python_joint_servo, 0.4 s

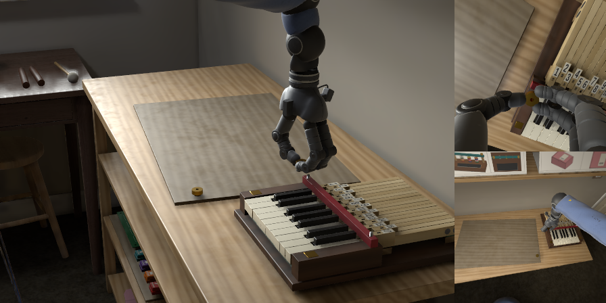R joints 114 55 -130 88 -71 14 -168, 793 -560 97, -1 0 -100, 32 -95 -1, 11, tips 0 -18 158, 15 16 160, -15 15 160. Torso joints 678. Base. Camera 173 -1884 714, 30 88 -37, 94 -33 -1
arm.servo_j([1.992, 0.957, -2.262, 1.529, -1.244, 0.252, -2.939])
arm.gripper.move(0.011)
arm.move_thumb(0.000, -0.018, 0.158)
arm.move_index(0.015, 0.016, 0.160)
arm.move_middle(-0.015, 0.015, 0.160)
torso.move(0.678)
base.move(0.000, 0.000, 0.000)

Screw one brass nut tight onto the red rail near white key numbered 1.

arm.servo_j([1.980, 0.943, -2.268, 1.489, -1.239, 0.253, -2.972])
arm.gripper.move(0.000)
arm.move_thumb(0.000, -0.010, 0.155)
arm.move_index(0.015, 0.008, 0.157)
arm.move_middle(-0.015, 0.009, 0.157)
